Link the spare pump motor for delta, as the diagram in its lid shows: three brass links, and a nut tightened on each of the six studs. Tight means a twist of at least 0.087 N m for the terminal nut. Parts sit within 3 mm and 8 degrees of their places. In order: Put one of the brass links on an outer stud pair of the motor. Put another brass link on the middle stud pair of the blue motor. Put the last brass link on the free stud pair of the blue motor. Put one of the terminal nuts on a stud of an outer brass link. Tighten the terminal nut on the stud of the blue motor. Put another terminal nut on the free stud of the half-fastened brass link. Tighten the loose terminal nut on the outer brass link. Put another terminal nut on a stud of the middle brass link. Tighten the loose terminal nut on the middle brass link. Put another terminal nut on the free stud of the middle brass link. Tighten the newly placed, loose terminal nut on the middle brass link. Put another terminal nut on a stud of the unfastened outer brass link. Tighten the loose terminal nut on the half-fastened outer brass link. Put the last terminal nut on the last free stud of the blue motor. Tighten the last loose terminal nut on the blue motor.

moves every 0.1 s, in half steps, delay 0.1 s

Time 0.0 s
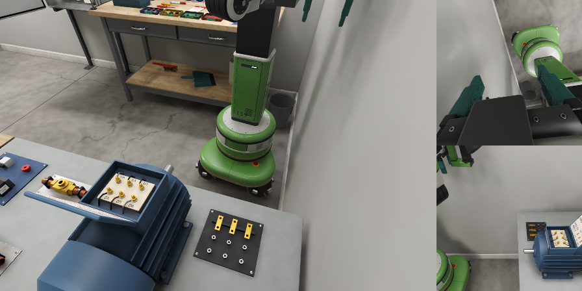C545 R578558436500600500408500539094e580537509

hold
B503498500
B510493500
B519487500
B527482500
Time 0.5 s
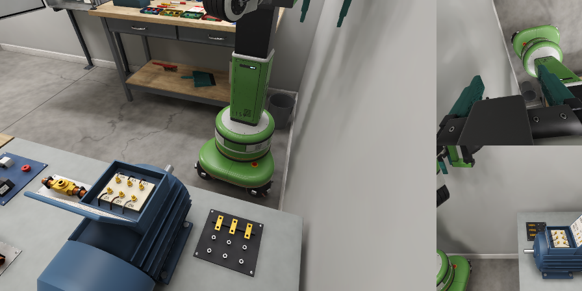C545 R572558432500600500408500539094e575537507

B533477500
B538474500
B541472500
B542472500
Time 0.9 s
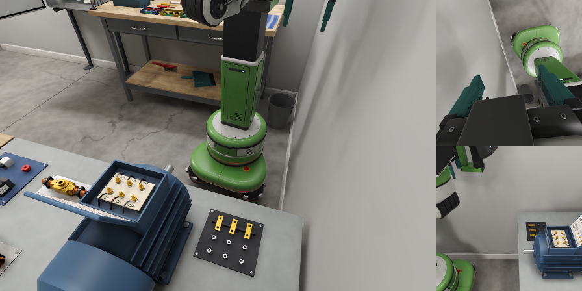C545 R556558422500600500408500539094e559537496

B540473500
B535476500
B529480500
B522485500
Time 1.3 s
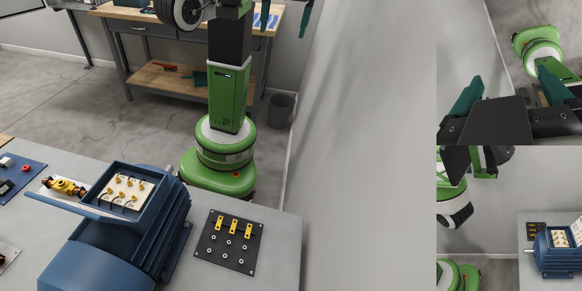C545 R540558412500600500408500539094e542537485

B513492500
hold
hold
hold
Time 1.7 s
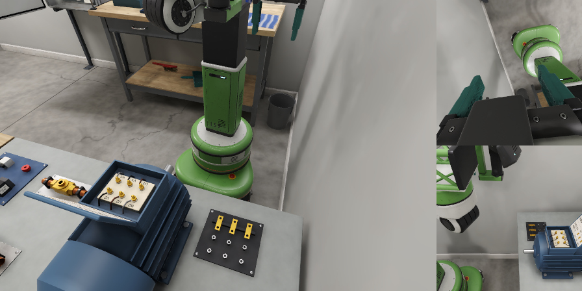C545 R537558410500600500408500539094e539537483

hold
hold
hold
Re500498502
R500502500e500496502
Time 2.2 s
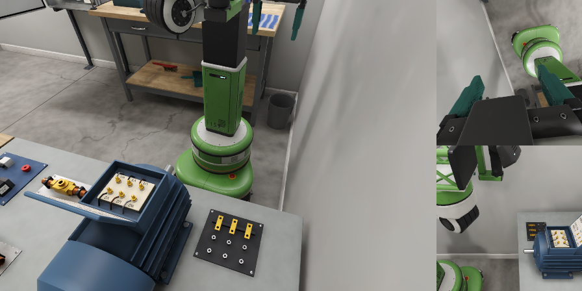C545 R537558410500600500408500539094e539537483

Re498492504
Re498494504
Re498490506
Re496488506
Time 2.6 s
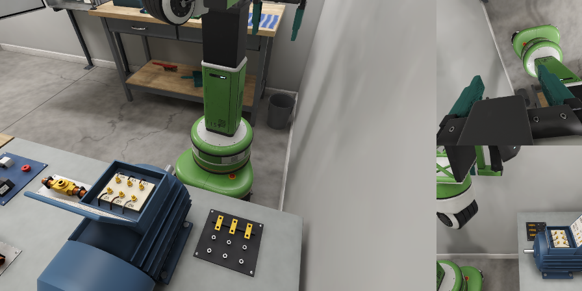C545 R537558410500600500408500539094e539535484

Re496488506
Re496492504
Re496494504
Re496490502
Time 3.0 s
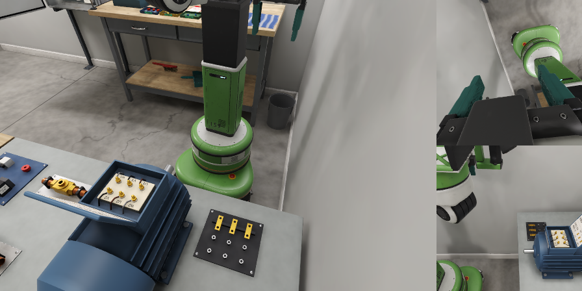C545 R537558410500600500408500539094e538533485

Re494488504
R500498500e494488504
Re494490504
hold
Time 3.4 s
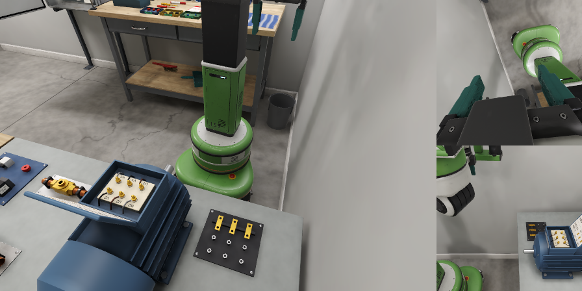C545 R537558410500600500408500539094e537531486

Re498498500
hold
hold
hold
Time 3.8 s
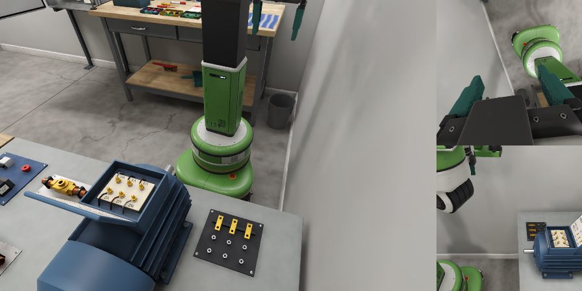C545 R537558410500600500408500539094e537531486

hold
R495508490500500500460e502482500
R491520479500500500460e506464496
R486536461500500500460e515456487
R481550445500498500500e532480462
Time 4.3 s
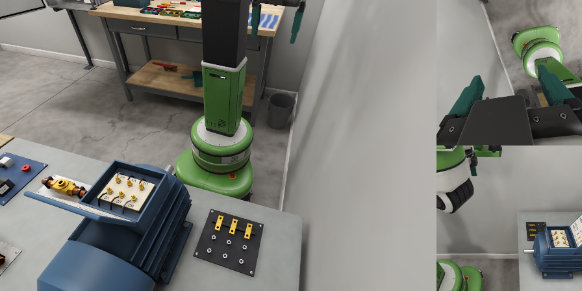C545 R536561407500600500408500539094e539525485

R474566427500498500460e548512433
R467578416498498500460e553536411
R467584412498498500460
R467584412498496500460
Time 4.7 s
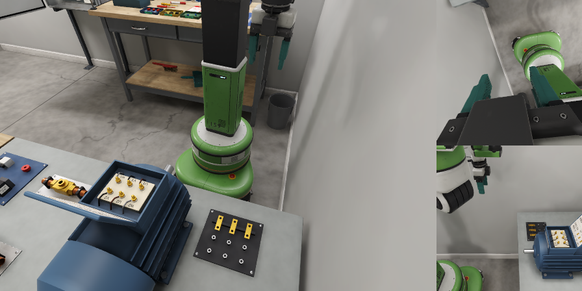C545 R529578388500600500407500537054e549530468

R467584412500496500468
R467584412500496500500
R467586412
R467586414498496500500
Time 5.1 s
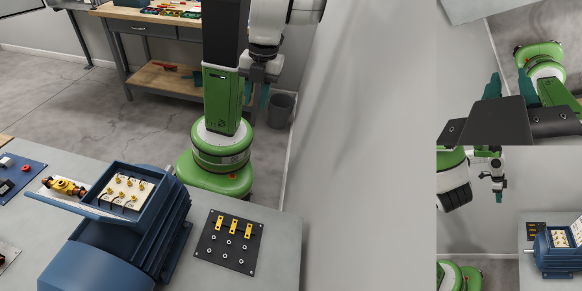C545 R522597369500600501406499535022e555543445

R469586414498496498500
R469588414498496498500e493550406
R469588416498496500500
R469590418
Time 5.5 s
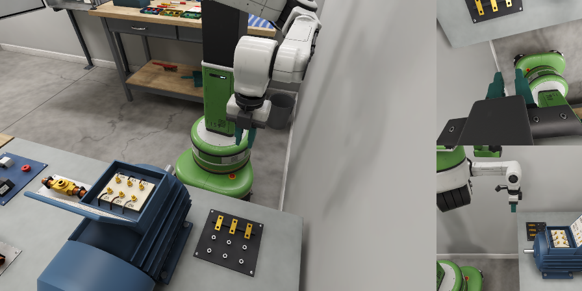C545 R516614353500600500405500532022e553554424

R471592420500496500500e463568422
R471592422
R474588427
R480584437
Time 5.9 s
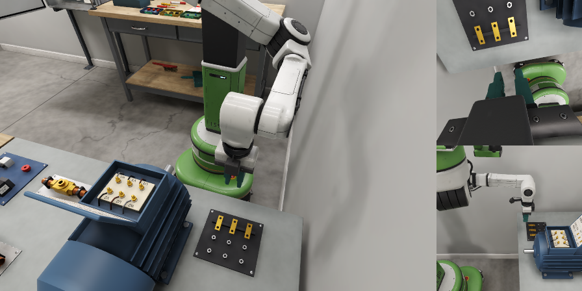C545 R509636335500600501405500530022e545567408

R487572455
R492556472498498500500
R497530488
hold
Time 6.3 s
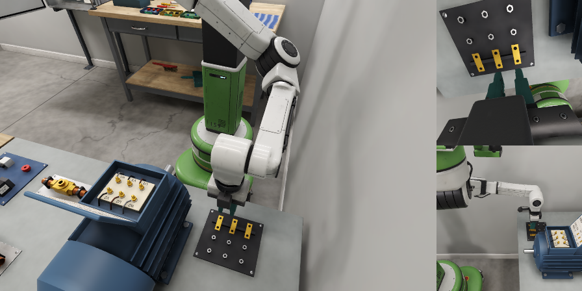C545 R506648328500600501404500530022e540573402

R502498500
hold
hold
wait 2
R500498500
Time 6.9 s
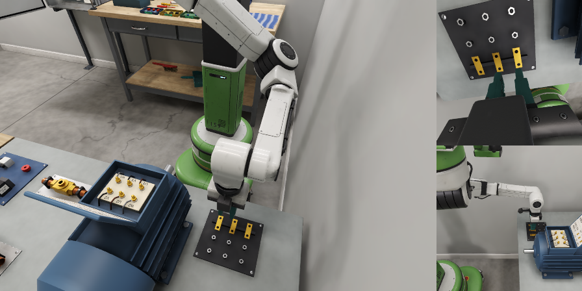C545 R507648328500600500404500530022e540573402

hold
R500498500
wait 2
R492510500
R484524499
R476542497500498500500
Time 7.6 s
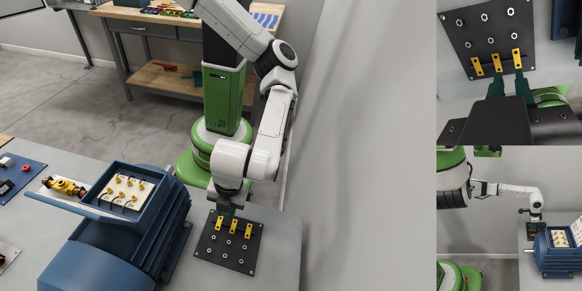C545 R505652328500600500404500529022e539574401

R476550497500496500500
R482548501500496500500
R492538500
R498526500e494506496
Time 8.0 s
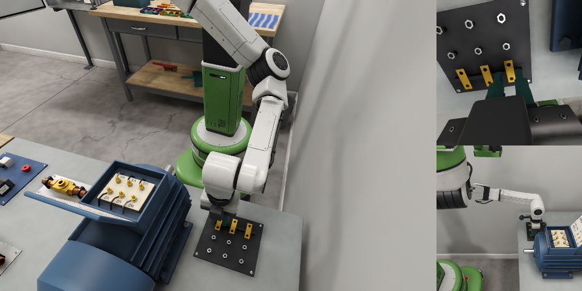C545 R502660328500600500404500527022e534579400

R498516500
R500506500
hold
hold
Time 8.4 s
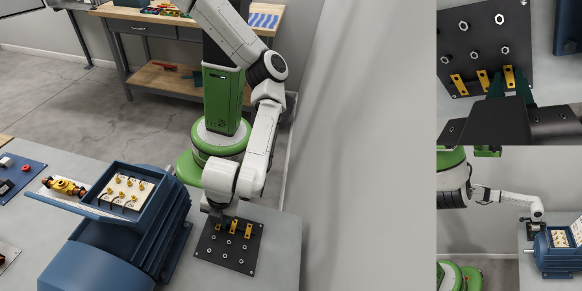C545 R501662328500600500404500527022e534579400

R500500500500500500478
hold
hold
hold
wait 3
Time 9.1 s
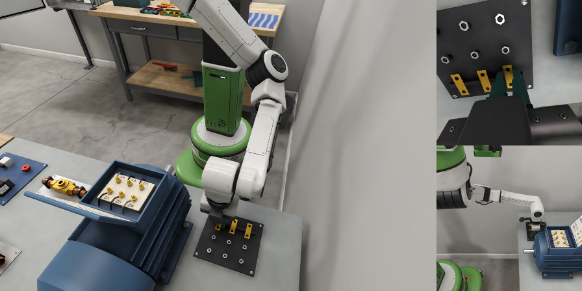C545 R501662327500600500404500527014e534579400

hold
R500492500
R500478500
R500456500
R498432500
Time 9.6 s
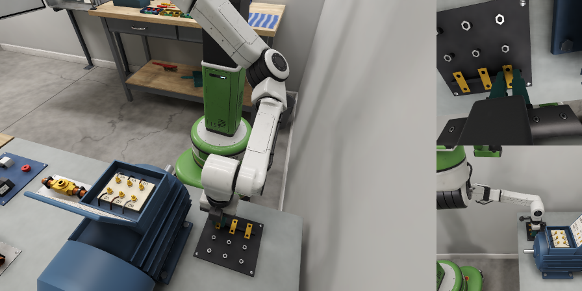C545 R501656328500600500404500527014e535578400

R494406500
R488388499e529456490
R482378497e527450480
R474376498e520450473
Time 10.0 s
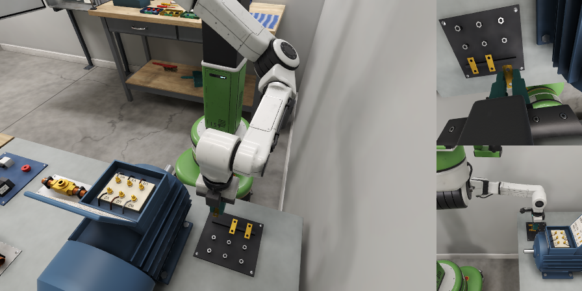C545 R499635327500600500404500527014e541569398

R462378496500502500500e514454465
R454382495e507456455
R442388493e497456442
R431394492e496434428
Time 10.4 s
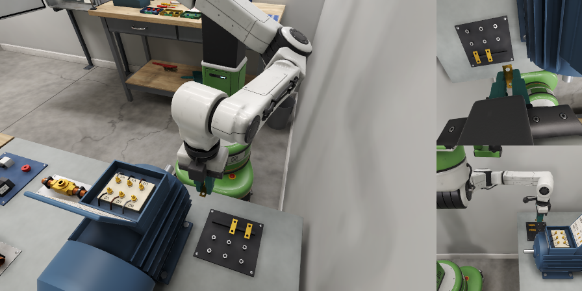C545 R490610326500600500404500528014e543559389

R417404491e489420416
R407414489500502500500e477416409
R395430488e459436408
R385446489e438460407
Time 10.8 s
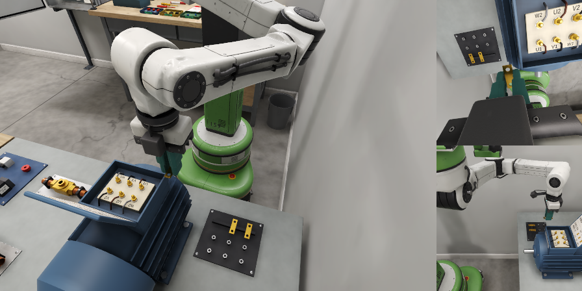C545 R467590324501600500404501529014e538543370

R385468487e435458414
R389494488e429468422
R411518491e437496444
R440536494500502502500e454520469
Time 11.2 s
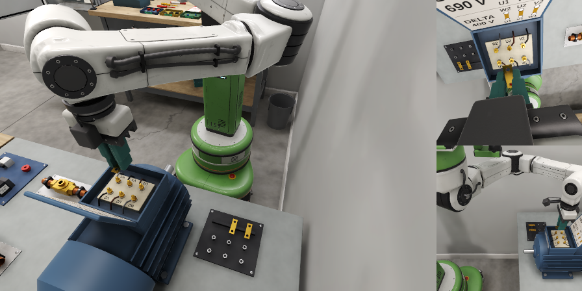C545 R447589322501600500404501529014e523538354

R470540496e475522487
R488534499
R498522500
hold
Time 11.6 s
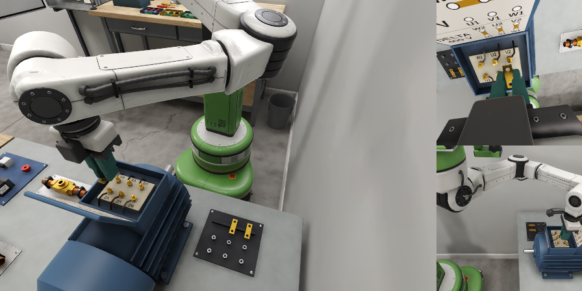C545 R443596321500600500405500530014e520542353

hold
hold
R498504500
R496510502
R496518502
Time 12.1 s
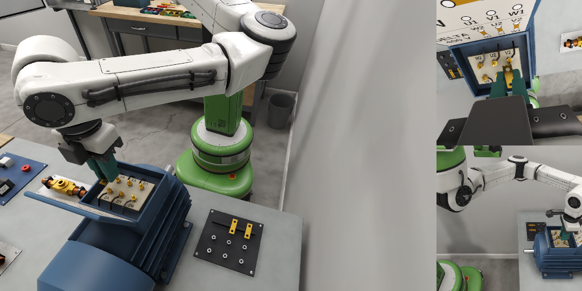C545 R443598321500600500405500530014e519542353

R498522502
R500522502
R500518502
R500514500
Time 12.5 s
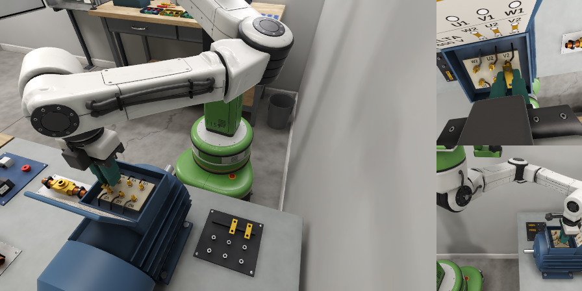C545 R443602322500600500405500530014e519545353

R500510500
R500510500
R500510500
R500508500
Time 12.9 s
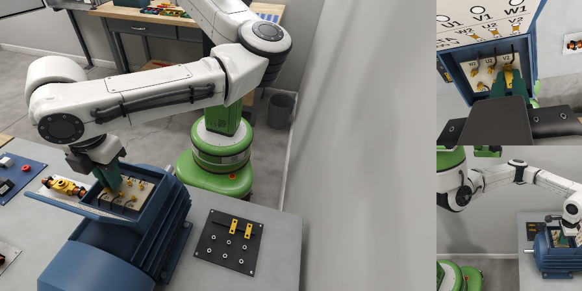C545 R443605322500600500405500530014e519547354

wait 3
R500500500500500500510
R500500500500500500507
hold
hold
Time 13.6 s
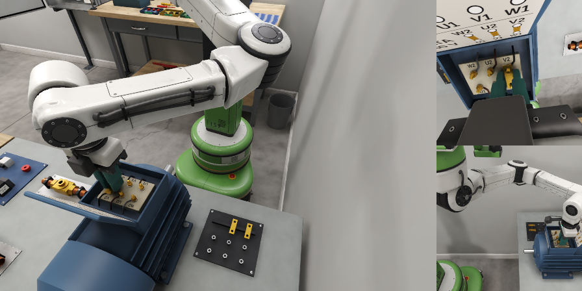C545 R443605322500600500405500530014e519547354

hold
hold
R500492502
R500476502
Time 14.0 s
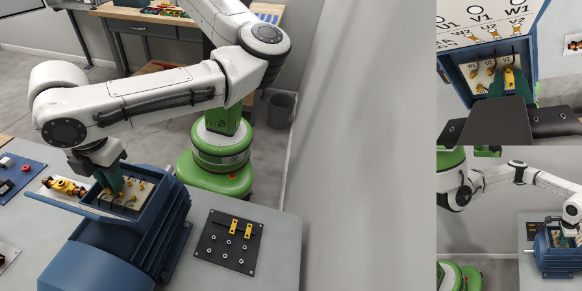C545 R443605322500600500405500530021e519547354

R516464501
R544458501e535470518
R580464503
R611478506
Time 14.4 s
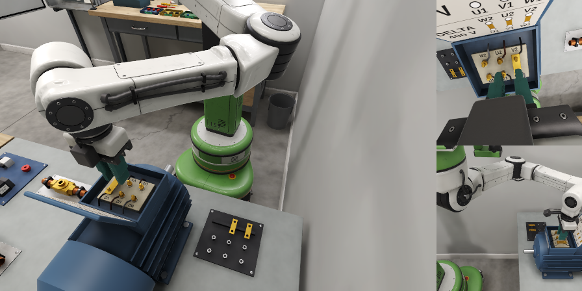C545 R455597322500600500405500530021e526542358

R629498507
R635518508e577496592
R629538509
R623556507
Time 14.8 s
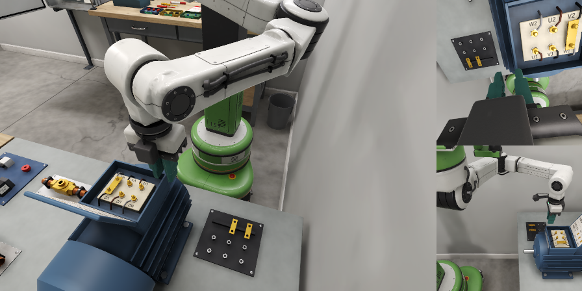C545 R483602324500600500405500530021e543542377

R613574505
R602590504e524532567
R586604505e511538553
R570614504e500546540
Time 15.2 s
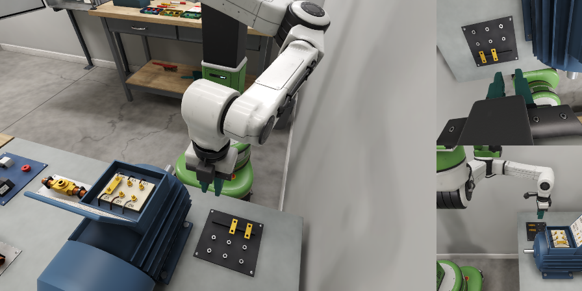C545 R501619324500600500405500530021e548549392

R554622503e490554529
R542626502e481560517
R528620502e476558507
R514608501e474552502
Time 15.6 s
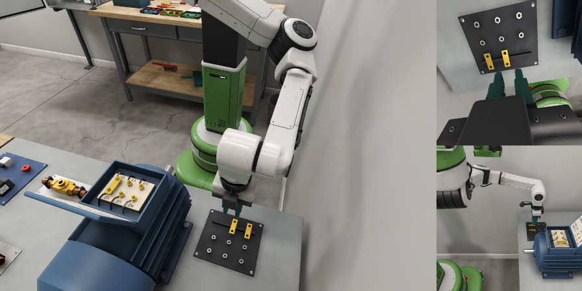C545 R511649325500600501405500530021e545561396

R506586500e476542497
R502564500e480530495
R500542500
R500526500
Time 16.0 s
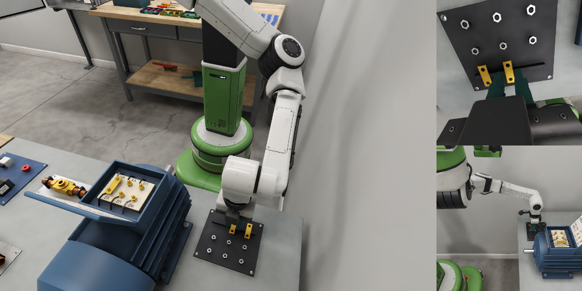C545 R512661325500600500405500530021e540568395

R500514502
R500504500
hold
R500500500
hold
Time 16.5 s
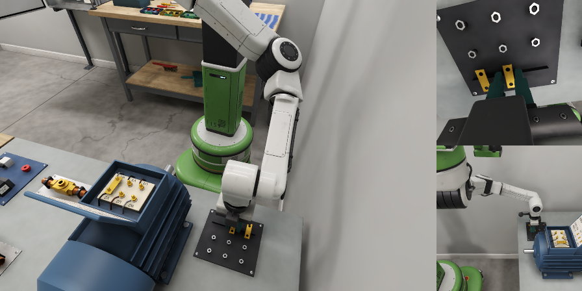C545 R512662325500600500405500530021e539569395

hold
hold
hold
hold
R500500500500500500479
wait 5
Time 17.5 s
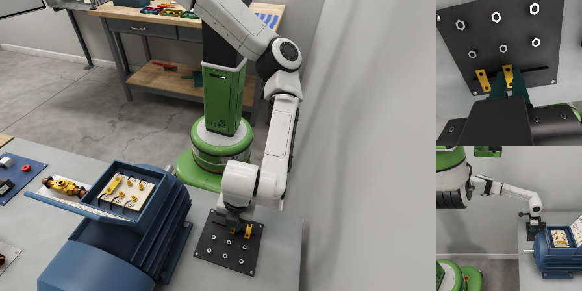C545 R512662325500600500405500530014e539569395

R498492500
R498478502
R500450500
R496422500
R490398499e528450500
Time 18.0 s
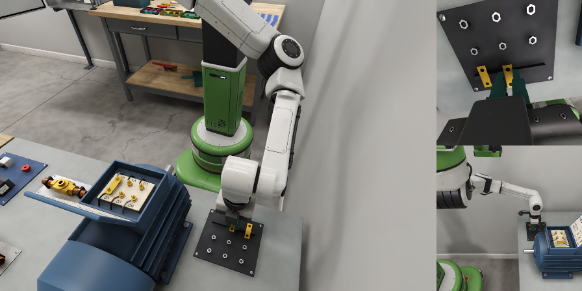C545 R512655325500600500405500530014e543565396

R480380497e527440490
R468372496e523438485
R456372497e515442475
R442378495e506446466
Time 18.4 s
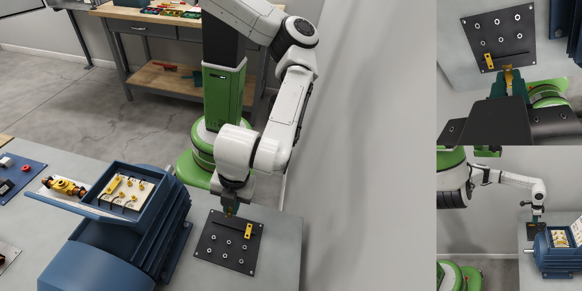C545 R507630324500600500405500530014e548552394

R428386494e497452454
R411396491e487458441
R399410490e474464427
R389424490
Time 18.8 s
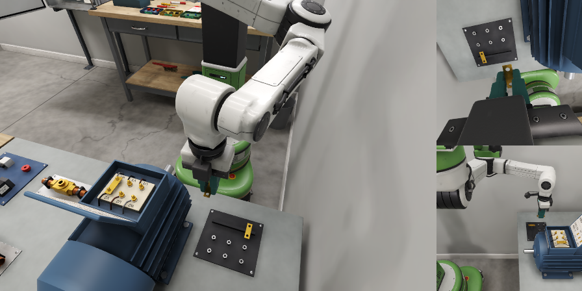C545 R490606323500600500405500530014e545543382

R381440491
R375460489
R377480489e429492414
R393502490
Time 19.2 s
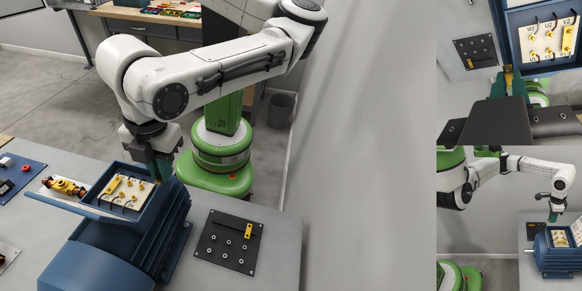C545 R465595321500600500405500530014e532540363

R421522493
R452532495
R480532499
R496522500
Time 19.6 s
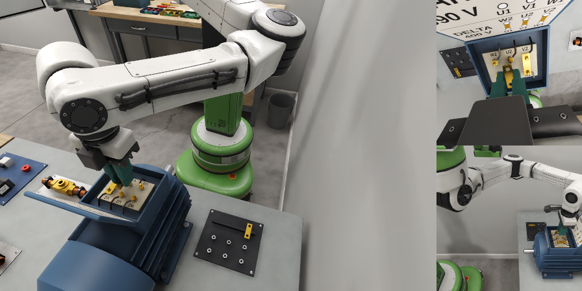C545 R450600319500600500405500530014e524544356

R502510500
hold
hold
R500504502
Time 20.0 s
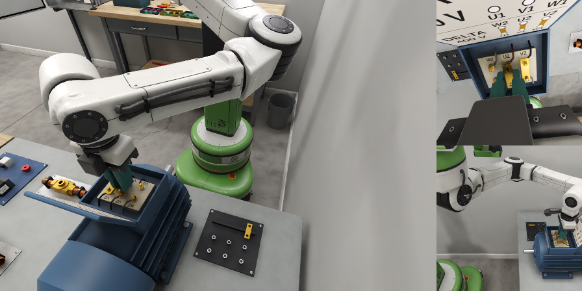C545 R450602319500600500405500530014e524544357

R500508502
R500508500
R500508500
R500510500
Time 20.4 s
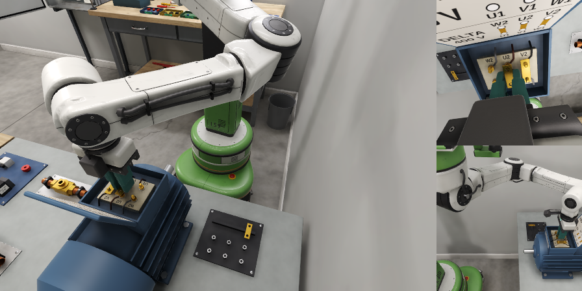C545 R450604319500600500405500530014e523546357

R500510500
R500508500
hold
R500502500
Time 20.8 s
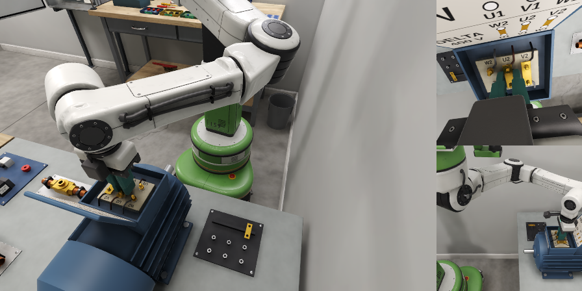C545 R450605319500600500405500530014e523547357

hold
hold
R500500500500500500510
R500500500500500500507
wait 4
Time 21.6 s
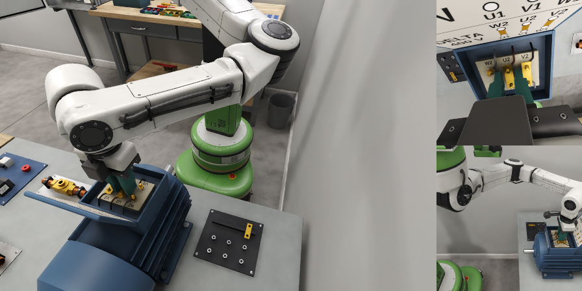C545 R450606319500600500405500530021e523547357

R500492502
R500478502
R516466501
R544462501e533472520
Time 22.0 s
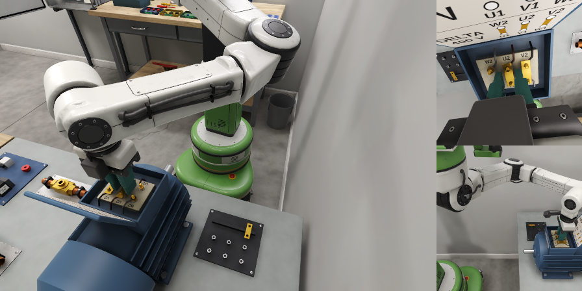C545 R450603319500600500405500530021e524545357

R578472503e555474543
R608488504e570484566
R628508505e571498582
R634524504e565504588
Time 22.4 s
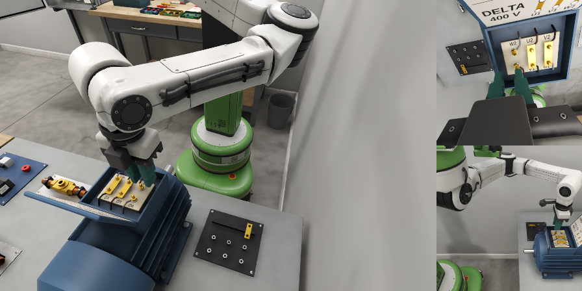C545 R472599320500600500405500530021e538541370

R628540505e553512585
R624554505e543516580
R617568505e530524570
R608582504e520530561
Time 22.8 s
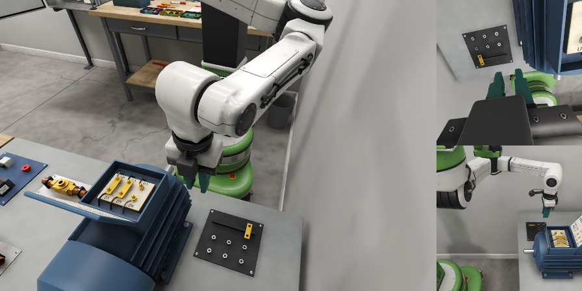C545 R499610321500600500405500530021e548545387

R594596503e509538548
R582606503e498546536
R566616504e489552525
R550624503e481556513
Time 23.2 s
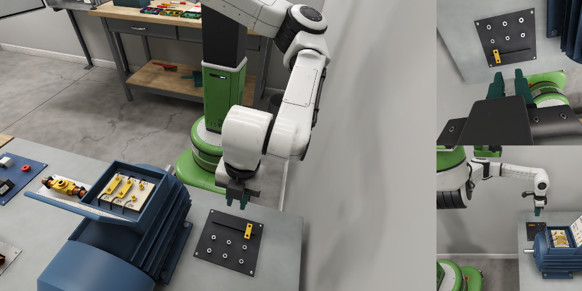C545 R517633321500600500405499530021e548554396

R534620500e476556503
R520608501e474552496
R510586499
R504564500
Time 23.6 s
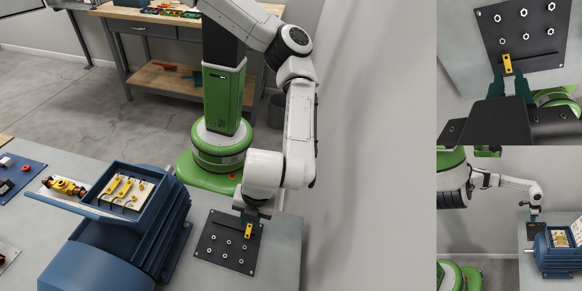C545 R523656322500600500405500530021e542565395

R502542500
R500526500
R498514498
hold
